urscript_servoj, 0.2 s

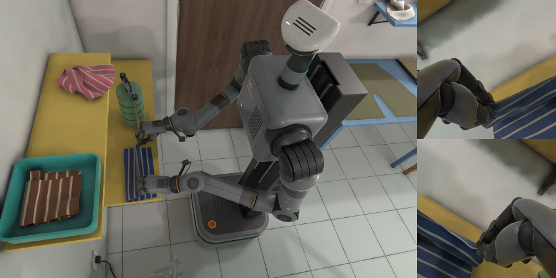R joints -13 28 -35 109 -53 -30 81, 512 -124 71, 56 14 -82, 82 1 57, 0, tips 18 41 124, 24 50 125, 6 39 119, -14 43 56. L joints -17 12 -33 108 -52 -27 66, 511 84 74, 55 -16 -82, -83 -1 -56, 0, tips 16 -40 124, 24 -50 125, 6 -46 124, -14 -43 56. Torso joints 667. Base. Camera 456 503 1026, -21 -53 -82, -97 18 14
servoj([-0.2291, 0.4857, -0.6125, 1.8999, -0.9202, -0.5161, 1.4112]) # right
rq_move(255) # right
set_thumb([0.018, 0.041, 0.124]) # right
set_index([0.024, 0.050, 0.125]) # right
set_middle([0.006, 0.039, 0.119]) # right
set_ring([-0.014, 0.043, 0.056]) # right
servoj([-0.3023, 0.2058, -0.5688, 1.8780, -0.9012, -0.4641, 1.1464]) # left
rq_move(255) # left
set_thumb([0.016, -0.040, 0.124]) # left
set_index([0.024, -0.050, 0.125]) # left
set_middle([0.006, -0.046, 0.124]) # left
set_ring([-0.014, -0.043, 0.056]) # left
set_torso([0.667])
set_base([0.000, 0.000, 0.0000])

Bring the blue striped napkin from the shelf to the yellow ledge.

servoj([-0.2665, 0.4657, -0.5976, 1.8805, -0.9935, -0.4783, 1.4561]) # right
set_thumb([0.021, 0.071, 0.109]) # right
set_index([0.023, 0.032, 0.117]) # right
set_middle([0.006, 0.034, 0.117]) # right
set_ring([-0.013, 0.043, 0.056]) # right
servoj([-0.3338, 0.2063, -0.5590, 1.8527, -0.9891, -0.4096, 1.2256]) # left
set_thumb([0.021, -0.070, 0.109]) # left
set_index([0.023, -0.034, 0.117]) # left
set_middle([0.006, -0.034, 0.116]) # left
set_ring([-0.013, -0.043, 0.056]) # left
set_base([0.000, 0.000, -0.0003])
